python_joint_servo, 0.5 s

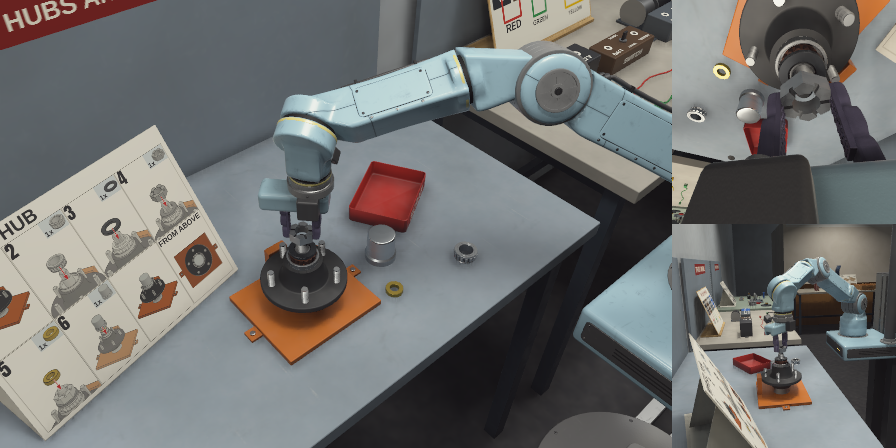R joints -40 58 23 51 -45 88 -103, 510 508 1039, -1 0 -100, 71 70 -1, 35. Torso joints 591. Base. Camera -83 948 1755, 56 -46 -69, -64 -77 0
arm.servo_j([-0.690, 1.013, 0.400, 0.895, -0.792, 1.537, -1.794])
arm.gripper.move(0.035)
torso.move(0.591)
base.move(0.000, 0.000, 0.000)

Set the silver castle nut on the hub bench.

arm.servo_j([-0.712, 0.892, 0.372, 1.088, -0.711, 1.447, -1.421])
arm.gripper.move(0.000)
